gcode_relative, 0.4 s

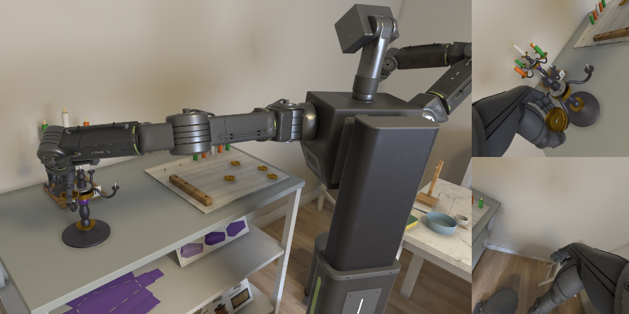R 482 -300 1184, 0 0 -100, 100 0 0, 81, tips 13 -10 103, 18 89 104, 3 90 105, -11 90 102, -24 88 86. L 96 779 1021, -2 1 -100, -98 -17 2, 40, tips 13 -13 104, 20 -65 106, 5 -65 105, -8 -36 47, -18 -35 43. Base. Camera -803 594 1543, 87 -25 -42, -24 -97 9

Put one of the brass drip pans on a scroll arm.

T2 G91 G1 X0.1 Y0.2 Z-16.4 A0.0 B0.0 C0.0 S24.2
